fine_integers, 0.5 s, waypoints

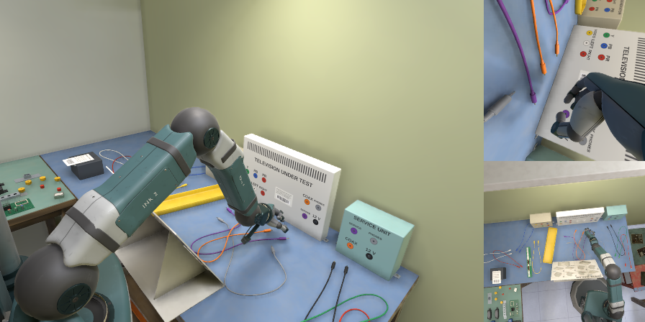R 685 275 70, 77 -24 -59, 30 95 0, 12, tips 17 28 107, 18 66 108, 6 43 74. Base. Camera 157 -439 720, 39 81 -43, 91 -41 5
68543,27494,6963,3325,21798,-1651,1177,1749,2798,10654,1752,6637,10770,604,4314,7397,0,0,0

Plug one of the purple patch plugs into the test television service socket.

68473,27672,222,3179,21785,-1693,1156,1739,2780,10656,1720,6651,10806,603,4300,7411,1,0,1
